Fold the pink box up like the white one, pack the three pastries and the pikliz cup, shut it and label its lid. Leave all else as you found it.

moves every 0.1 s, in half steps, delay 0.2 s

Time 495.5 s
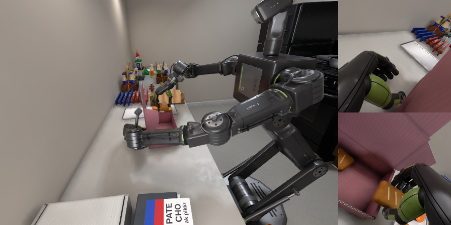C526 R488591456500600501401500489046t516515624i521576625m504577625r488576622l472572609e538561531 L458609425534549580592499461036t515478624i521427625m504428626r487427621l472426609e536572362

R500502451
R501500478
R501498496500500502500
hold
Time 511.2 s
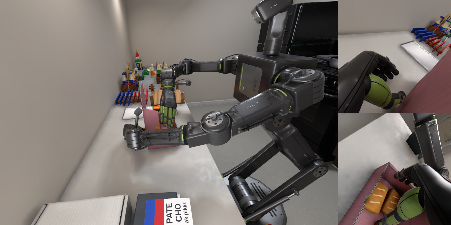C526 R495593424479598498512500401092t515493625i521601626m504601625r487601622l472599605e528551517 L458608425534549580592499461036t515478624i521427625m504428626r487427621l472426609e536572362

hold
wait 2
R498496533500510500500t500504499i500492499m500495500r500495500l500496502 L497494479496488501500
R492492564500520500500 L492490459493478502500
R489490586500526500500t500503500i500498499m500495500r500495500l500496502 L491486444491472504500
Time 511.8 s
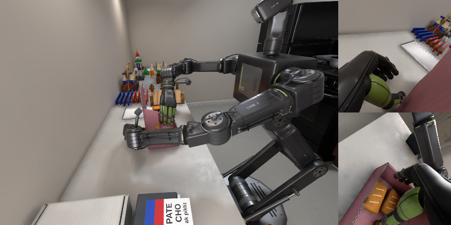C526 R495593424480598498512500401092t515493625i521601626m504601625r487601622l472599605e528550517 L458608425534549580592499461036t515478624i521427625m504428626r487427621l472426609e536572362

R488490592500528500500t500502500i500501500m500499500r500496500 L490482440491470504500
R487490596502528500500t500508501i500497501m500497500e546488565 L490476425491476502500e520472435
R486490598502528500500t500503500i500498500e547488561 L496470415494482501500e521470439
R484492597500530500500t500506500i500497500m500497500e550494558 L508468411494488501500e527472439
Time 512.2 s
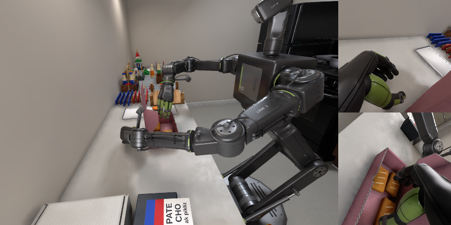C526 R493591441480598501494500400082t515498624i521595625m504595625r487595622l472595607e536550530 L455606414517554582598500480036t515478624i521427625m504428626r487427621l472426609e541570345

R483496595500530500500t500498499i500501499m500499500e549498551 L525470417494492501500e532470436
R479504592502528500500e545500542 L545470427491494502500e542468428
R475512591502528500500m500501500e541502535 L564474433489496501500e556466423
R472522588500528500500t500499500 L574476436487498501500
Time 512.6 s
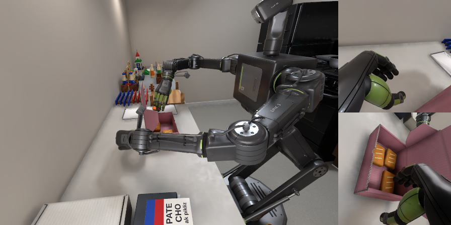C526 R489590462480598506472500404073t516504624i521591625m504592625r487593622l472595607e547548543 L456600396508559581600499490036t515478624i521427625m504428626r487427621l472426609e547563331

R469530585500528500500 L577476439485498501500
R467536583502528500500 L582478450483500502500
R466536578502526500500 L587478466479504503500
R471534567500522500500 L589480489473506502500
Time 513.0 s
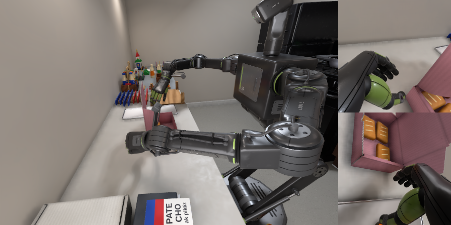C526 R483595482482598510453500412077t515501624i521593625m504593625r487593622l472595607e555549550 L471595381505566575600500493036t515478624i521427625m504428626r487427621l472426609e562555314

R477524550500516502500 L588484511467508502500
R489512528501510502500 L584488527466510504500e528458486
R498502510 L579488532466510504500
R502498500500500500500 L566490527470510503500
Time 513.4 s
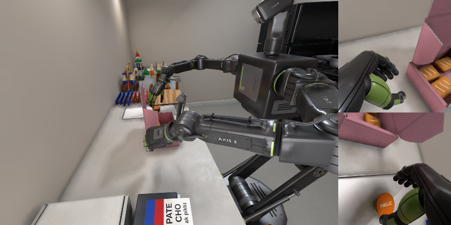C526 R476602497484598513439500421077t515501624i521593625m504593625r487593622l472595607e559552553 L490592378506580560600500490036t515478624i521427625m504428626r487427621l472426609e575546305

L551494519479508501500
L528496511490504500500
L509496504496502501500
hold
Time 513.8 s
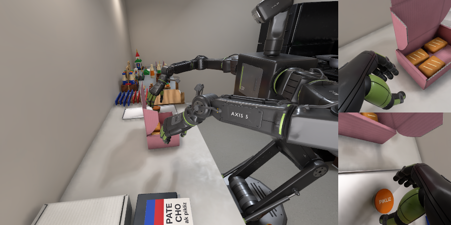C526 R476603498484598513437500422077t515501624i521593625m504593625r487593622l472595607e559552553 L504591383507591542599500484036t515478624i521427625m504428626r487427621l472426609e578541304

hold
hold
hold
hold
hold
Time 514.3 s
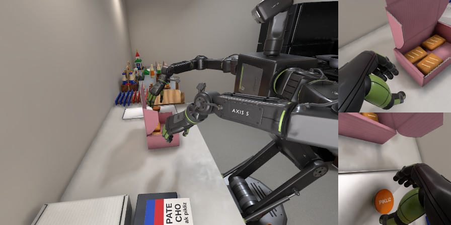C526 R476603498484598513437500422077t515501624i521593625m504593625r487593622l472595607e559552553 L505590384507592540599500483036t515478624i521427625m504428626r487427621l472426609e578540304

hold
R500518508
R499538514
R500542510
R501532504
R500516500
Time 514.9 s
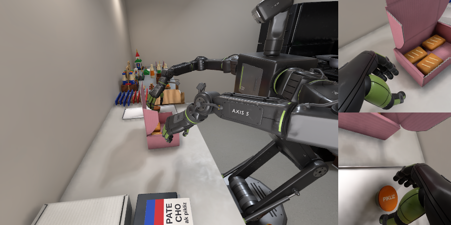C526 R475608500484598513437500422077t515501624i521593625m504593625r487593622l472595607e559553553 L505591384507591540599500483036t515478624i521427625m504428626r487427621l472426609e578540304

R502504499
R502498499
hold
Rt500508500i500492500m500494500r500494500l500495502
Rt500514500i500486500m500488500r500488500l500489502
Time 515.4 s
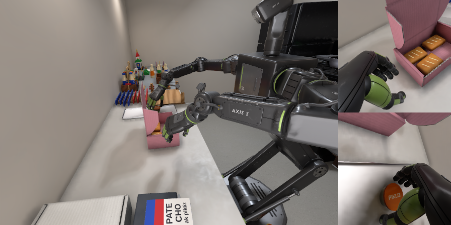C526 R475612500484598513437500422077t515501624i521593625m504593625r487593622l472595607e559555553 L505591384507591540599500483036t515478624i521427625m504428626r487427621l472426609e578540304

Rt500513500i500486500m500488500r500488500l500488501
Rt500511500i500494500m500488500r500488500l500489500
Rt500503500i500495500m500495500r500495500l500496500
Rt500501500i500499500m500501500r500496500l500497500
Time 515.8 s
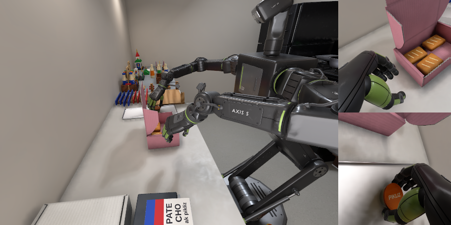C526 R475612500484598513437500422052t515513624i521579625m504581625r487581622l472582609e559555553 L505591384507591540599500483036t515478624i521427625m504428626r487427621l472426609e578540304

Rt500505499i500498500m500501499
hold
Rt500506500i500497500m500497500r500498500l500498500
Ri500496500r500498500
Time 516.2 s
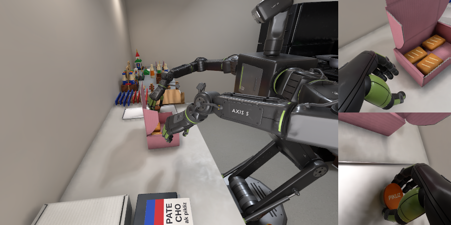C526 R475612500484598513437500422051t516514624i521579625m504581625r488576622l473578609e559555553 L505591384507591540599500483036t515478624i521427625m504428626r487427621l472426609e578540304

Rl500498500
Rr500499500
hold
R502492500e496488499
R502466499e500480502
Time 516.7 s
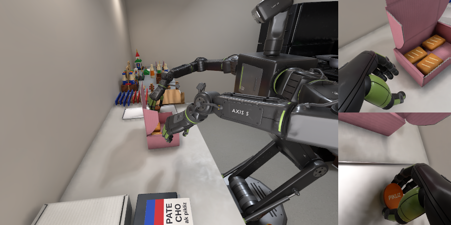C526 R475612500484598513437500422050t515514625i521578625m504580626r488574622l473575609e559555553 L505591384507591540599500483036t515478624i521427625m504428626r487427621l472426609e578540304

R503438495500498500500e501482502
R513434483500490500500 L502498500
R524444471500482500500
R534454455500474500500
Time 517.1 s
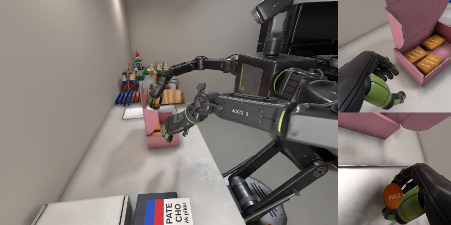C526 R475605499484598513438500422050t515514625i521578625m504580626r488573622l473575609e559552553 L505591384507591540599500483036t515478624i521427625m504428626r487427621l472426609e578540304

R541460444500468498500
R544464437500464498500
R545466433500462500500
R541472419500466500500
